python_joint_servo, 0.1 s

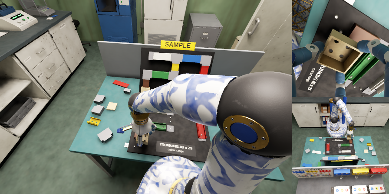R joints -14 7 31 133 -7 43 52, 287 210 955, 1 -3 -100, 100 -2 1, 60, tips 0 -37 146, 34 19 146, -34 19 146. Torso joints 532. Base. Camera 17 161 1553, 65 8 -76, 12 -99 0
arm.servo_j([-0.253, 0.114, 0.537, 2.315, -0.122, 0.747, 0.902])
arm.gripper.move(0.060)
arm.move_thumb(0.000, -0.037, 0.146)
arm.move_index(0.034, 0.019, 0.146)
arm.move_middle(-0.034, 0.019, 0.146)
torso.move(0.532)
base.move(0.000, 0.000, 0.000)

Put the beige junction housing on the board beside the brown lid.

arm.servo_j([-0.323, 0.158, 0.564, 2.301, -0.154, 0.721, 1.011])
arm.gripper.move(0.045)
arm.move_thumb(0.000, -0.029, 0.144)
arm.move_index(0.022, 0.013, 0.144)
arm.move_middle(-0.022, 0.015, 0.143)
